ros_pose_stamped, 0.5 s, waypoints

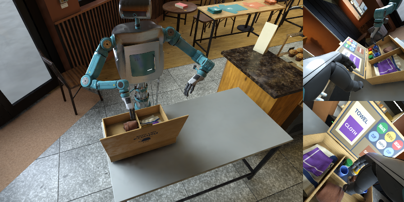R 443 -187 189, 7 0 -100, 100 0 7, 56, tips 15 12 124, 21 83 126, 4 82 125. L 507 208 332, 14 -27 -95, -45 84 -31, 45, tips 15 -17 124, 21 -77 125, 4 -77 125. Base. Camera 1297 -305 1162, -68 21 -70, 31 95 -2
right_pose: {position: {x: 0.4427, y: -0.1867, z: 0.1895}, orientation: {x: 0.705, y: 0.708, z: 0.026, w: 0.025}}
right_gripper: {position: 0.0557}
right_thumb: {thumb_x: 0.0152, thumb_y: 0.0117, thumb_z: 0.1242}
right_index: {index_x: 0.0213, index_y: 0.0827, index_z: 0.1256}
right_middle: {middle_x: 0.0042, middle_y: 0.0822, middle_z: 0.1251}
left_pose: {position: {x: 0.5073, y: 0.2085, z: 0.3322}, orientation: {x: -0.239, y: 0.958, z: -0.152, w: 0.037}}
left_gripper: {position: 0.0449}
left_thumb: {thumb_x: 0.0154, thumb_y: -0.0169, thumb_z: 0.1244}
left_index: {index_x: 0.0211, index_y: -0.0771, index_z: 0.1252}
left_middle: {middle_x: 0.0041, middle_y: -0.0767, middle_z: 0.1253}
base: {forward: 0.0000, left: 0.0000, turn_left: 0.000}

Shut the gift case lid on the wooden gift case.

right_pose: {position: {x: 0.5433, y: -0.1752, z: 0.3570}, orientation: {x: 0.701, y: 0.704, z: 0.081, w: 0.082}}
right_gripper: {position: 0.0408}
right_thumb: {thumb_x: 0.0152, thumb_y: 0.0188, thumb_z: 0.1243}
right_index: {index_x: 0.0213, index_y: 0.0742, index_z: 0.1257}
right_middle: {middle_x: 0.0042, middle_y: 0.0743, middle_z: 0.1251}
left_gripper: {position: 0.0453}
left_thumb: {thumb_x: 0.0153, thumb_y: -0.0171, thumb_z: 0.1244}
left_index: {index_x: 0.0212, index_y: -0.0774, index_z: 0.1254}
left_middle: {middle_x: 0.0039, middle_y: -0.0766, middle_z: 0.1250}
base: {forward: 0.0000, left: 0.0002, turn_left: 0.000}
